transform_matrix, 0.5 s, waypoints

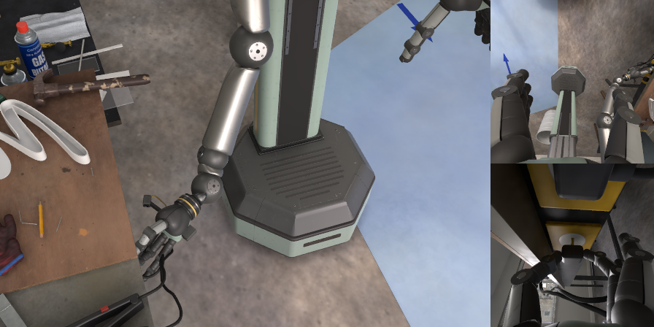R 497 -603 722, 55 -83 -2, -12 -6 -99, 30, tips 0 -24 144, 23 78 145, 0 23 146, -23 78 145. L 560 -23 1217, 0 0 -100, 0 -100 0, 126, tips 0 76 145, 23 -74 147, 0 -74 147, -23 -74 147. Camera 1165 -572 1834, -59 19 -78, 31 95 0
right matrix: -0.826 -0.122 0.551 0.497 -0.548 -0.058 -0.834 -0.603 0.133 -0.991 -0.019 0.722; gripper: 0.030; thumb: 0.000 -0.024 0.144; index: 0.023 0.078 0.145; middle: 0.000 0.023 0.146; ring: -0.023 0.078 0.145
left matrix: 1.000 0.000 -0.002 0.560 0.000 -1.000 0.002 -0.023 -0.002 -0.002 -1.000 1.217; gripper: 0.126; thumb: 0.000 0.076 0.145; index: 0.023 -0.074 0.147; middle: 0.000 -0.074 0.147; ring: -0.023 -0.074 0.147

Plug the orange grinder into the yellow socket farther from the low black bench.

right matrix: -0.826 -0.122 0.550 0.497 -0.548 -0.057 -0.835 -0.613 0.134 -0.991 -0.019 0.723; gripper: 0.014; thumb: 0.000 0.014 0.123; index: 0.023 0.077 0.146; middle: 0.000 -0.030 0.108; ring: -0.023 0.077 0.146
left matrix: 1.000 0.000 -0.001 0.560 0.000 -1.000 0.001 -0.022 -0.001 -0.001 -1.000 1.217
